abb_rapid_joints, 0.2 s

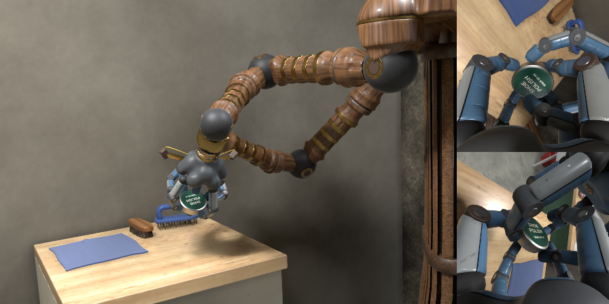R joints 16 41 -60 98 71 -69 30, 619 246 165, -4 82 -57, 90 28 34, 79, tips 0 -49 179, 49 0 179, 0 49 179, -49 0 179. L joints -40 94 109 129 -54 -100 55, 616 252 163, 44 -43 -79, 69 -41 60, 73, tips 0 46 178, 47 0 178, 0 -46 178, -46 0 178. Torso joints 395. Camera 115 1513 476, 29 -95 -13, -96 -29 -6
T_ROB_R: MoveAbsJ [16.0,41.1,-60.1,98.1,71.2,-69.4,29.9], vmax, fine, tool0;
T_ROB_R: g_MoveTo 78.8;
T_ROB_R: Set_thumb [0.0,-49.3,178.7];
T_ROB_R: Set_index [49.1,0.0,178.6];
T_ROB_R: Set_middle [0.0,49.1,178.6];
T_ROB_R: Set_ring [-49.1,0.0,178.6];
T_ROB_L: MoveAbsJ [-40.2,93.9,109.4,129.4,-54.0,-100.2,54.6], vmax, fine, tool0;
T_ROB_L: g_MoveTo 72.7;
T_ROB_L: Set_thumb [0.0,45.9,178.2];
T_ROB_L: Set_index [46.6,0.2,178.0];
T_ROB_L: Set_middle [0.2,-46.4,177.9];
T_ROB_L: Set_ring [-45.8,-0.1,177.8];
Set_torso [394.5];

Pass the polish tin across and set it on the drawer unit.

T_ROB_R: g_MoveTo 61.2;
T_ROB_R: Set_thumb [0.0,-46.8,178.6];
T_ROB_R: Set_index [45.8,0.0,178.7];
T_ROB_R: Set_middle [0.0,45.8,178.7];
T_ROB_R: Set_ring [-45.8,0.0,178.7];
T_ROB_L: g_MoveTo 57.9;
T_ROB_L: Set_thumb [0.0,32.6,173.6];
T_ROB_L: Set_index [26.9,0.0,171.3];
T_ROB_L: Set_middle [-0.1,-27.3,171.3];
T_ROB_L: Set_ring [-27.0,0.1,171.3];
